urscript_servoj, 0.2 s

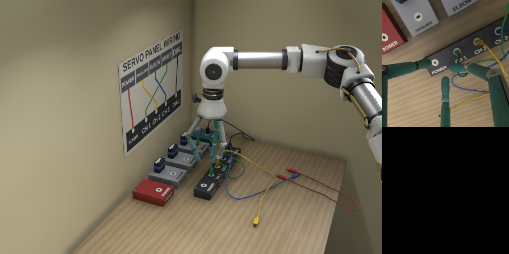R joints -26 116 38 81 -70 87 -15, 591 -467 877, 1 0 -100, -93 -37 -1, 31, tips 0 -35 199, 13 7 199, -13 8 200. Torso joints 169. Base. Camera 394 702 1587, 19 -87 -46, -98 -22 1
servoj([-0.4566, 2.0213, 0.6574, 1.4119, -1.2289, 1.5116, -0.2553])
rq_move(210)
set_thumb([0.000, -0.035, 0.199])
set_index([0.013, 0.007, 0.199])
set_middle([-0.013, 0.008, 0.200])
set_torso([0.169])
set_base([0.000, 0.000, 0.0000])

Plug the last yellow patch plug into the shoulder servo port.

servoj([-0.3574, 1.8889, 0.6670, 1.7006, -1.3089, 1.5629, -0.5100])
set_index([0.013, 0.008, 0.199])
set_torso([0.168])
